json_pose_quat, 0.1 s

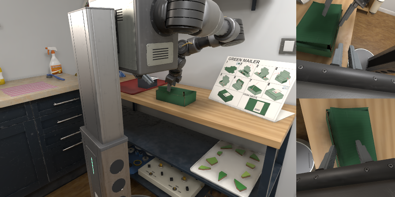R 418 151 103, 29 48 -83, 90 16 41, 49. L 342 259 127, 17 -80 -57, -98 -21 0, 15. Base. Camera -388 -677 429, 57 75 -33, 79 -61 -3
{"right": {"position": [0.418, 0.151, 0.103], "rotation": [0.032, -0.578, -0.762, -0.291], "gripper": 0.049}, "left": {"position": [0.342, 0.259, 0.127], "rotation": [0.291, 0.690, -0.557, 0.359], "gripper": 0.015}, "base": [0.000, 0.000, 0.000]}

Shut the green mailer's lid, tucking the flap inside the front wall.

{"right": {"position": [0.427, 0.152, 0.102], "rotation": [0.027, -0.574, -0.763, -0.296]}, "left": {"position": [0.342, 0.258, 0.127]}}
